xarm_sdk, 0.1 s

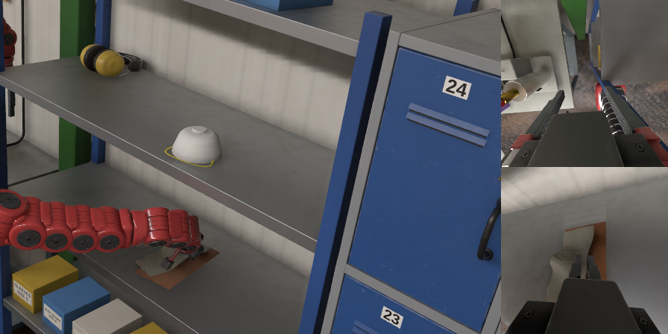R 728 -395 36, 57 42 -71, 12 -89 -43, 10. L 622 355 237, 0 0 -100, 0 -100 0, 80. Camera -446 -1409 1057, 73 53 -43, 63 -76 13
right.set_servo_cartesian([727.6, -394.5, 36.1, -148.6, -33.7, -11.3])
right.set_gripper_position(108)
left.set_servo_cartesian([622.4, 354.5, 236.5, 180.0, 0.1, 0.0])
left.set_gripper_position(850)

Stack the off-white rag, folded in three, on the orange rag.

right.set_servo_cartesian([729.1, -401.9, 32.1, -149.9, -33.8, -10.9])
right.set_gripper_position(201)
left.set_servo_cartesian([622.4, 354.8, 236.5, 179.9, 0.1, 0.0])
